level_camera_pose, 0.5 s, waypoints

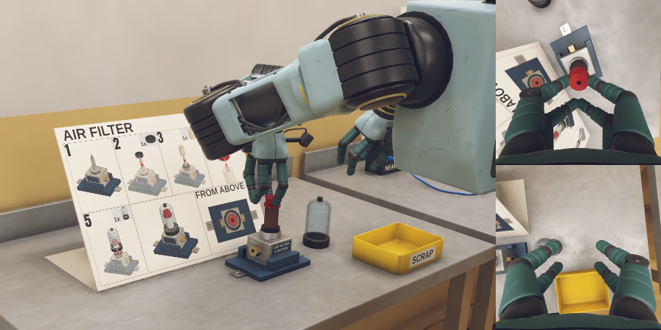R 259 409 1540, -26 90 34, 80 0 60, 50, tips 18 -33 131, 19 33 131, -19 33 131, -19 -33 131. L 57 444 1366, 0 100 0, 34 0 -94, 19, tips 18 18 130, 19 -17 131, -19 -5 127, -19 4 126. Base. Camera 585, 2 27 96, 100 -6 0
R565602635474590534580500560050t500500500i500500500m500500500r500500500 L514611591500600500534500406019t500500500i500500500m500500500r500500500 B500500500

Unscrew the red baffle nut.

Rt500499500 L519611588500600500600500508004t500477490i500536479m500523485r500478486
